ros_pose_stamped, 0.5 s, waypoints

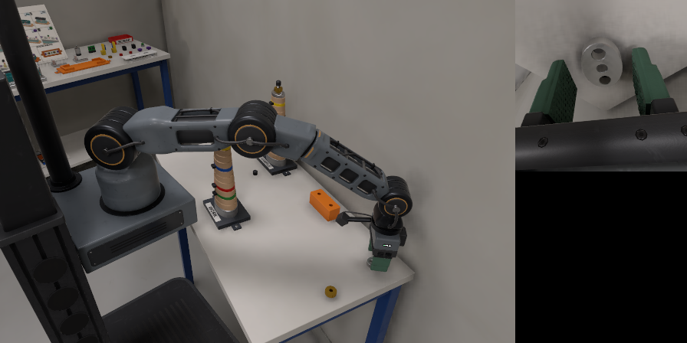R 481 -453 30, 0 0 -100, 74 68 0, 54. Base. Camera -155 -781 723, 51 65 -56, 79 -62 0
pose: {position: {x: 0.4814, y: -0.4533, z: 0.0296}, orientation: {x: 0.402, y: 0.916, z: 0.002, w: 0.001}}
gripper: {position: 0.0537}
base: {forward: 0.0000, left: 0.0000, turn_left: 0.000}

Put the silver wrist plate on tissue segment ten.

pose: {position: {x: 0.4814, y: -0.4533, z: 0.0156}, orientation: {x: 0.401, y: 0.916, z: 0.002, w: 0.001}}
gripper: {position: 0.0317}
base: {forward: 0.0002, left: 0.0000, turn_left: 0.001}
